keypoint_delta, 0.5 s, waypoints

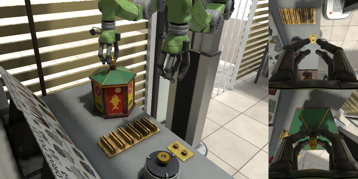R -111 362 892, -3 100 0, 33 1 94, 11, tips 19 -15 145, 18 13 144, -18 17 146, -18 -19 146. L 137 318 653, 0 100 0, 82 0 57, 15, tips 18 15 146, 18 -16 146, -18 -15 147, -18 15 146. Base. Camera 610, 1 50 87, 100 -1 0

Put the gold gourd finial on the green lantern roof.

R500500500498501494502501506t500497500i500503501m500497499r500504499 L500500500496500497503500503t500499500i500500500m500500500r500500500 B500500500
